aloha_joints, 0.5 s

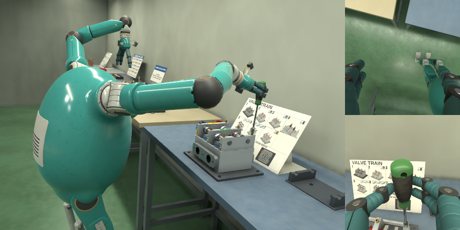R joints 81 92 -56 113 53 -53 149, 595 -356 1220, 92 -2 -39, -2 -100 1, 25, tips 0 -21 145, 12 21 146, -12 22 146. L joints 165 97 -131 94 -60 110 -68, 337 430 1255, 0 0 -100, 0 -100 0, 126, tips 0 75 145, 12 -74 147, -12 -74 147. Torso joints 485. Base. Camera -417 -1158 1400, 56 79 -24, 82 -56 7
[2.886, 1.692, -2.282, 1.639, -1.045, 1.924, -1.184, 1.00, 0.000, 0.075, 0.145, 0.012, -0.074, 0.147, -0.012, -0.074, 0.147, 1.405, 1.610, -0.972, 1.979, 0.921, -0.919, 2.609, 0.20, 0.000, -0.021, 0.145, 0.012, 0.021, 0.146, -0.012, 0.022, 0.146, 0.485, 0.000, 0.000, 0.000]

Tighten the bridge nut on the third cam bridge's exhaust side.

[2.888, 1.693, -2.281, 1.639, -1.045, 1.925, -1.183, 1.00, 0.000, 0.075, 0.145, 0.012, -0.074, 0.147, -0.012, -0.074, 0.147, 1.478, 1.437, -0.981, 1.986, 0.725, -1.356, 2.856, 0.09, 0.000, 0.007, 0.132, 0.012, -0.002, 0.137, -0.012, -0.002, 0.137, 0.484, 0.000, 0.000, 0.000]
